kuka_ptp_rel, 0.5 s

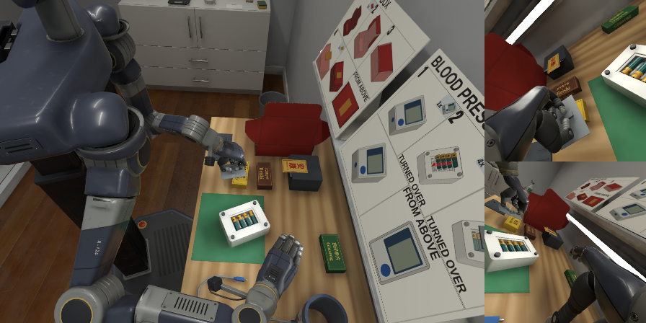R joints -67 -53 92 83 115 -72 -83, 373 -421 898, 33 29 -90, 68 59 44, 96, tips 15 -24 116, 21 118 117, 4 118 118, -12 119 114, -28 113 96. L joints -27 11 -29 105 -22 -89 45, 371 -55 852, 0 1 -100, -99 13 0, 2, tips 18 -33 106, 19 -56 108, 6 -45 63, -10 -42 56, -22 -42 51. Torso joints 596. Base. Camera 187 -625 1606, 23 61 -76, 95 -32 3

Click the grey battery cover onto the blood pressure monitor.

R: PTP_REL {A1 0.09, A2 0.01, A3 -0.04, A4 0.14, A5 -0.03, A6 0.02, A7 0.05}
L: PTP_REL {A1 -16.82, A2 18.93, A3 -1.69, A4 -22.57, A5 2.48, A6 -6.63, A7 22.68}
L: GRIP(0.0)
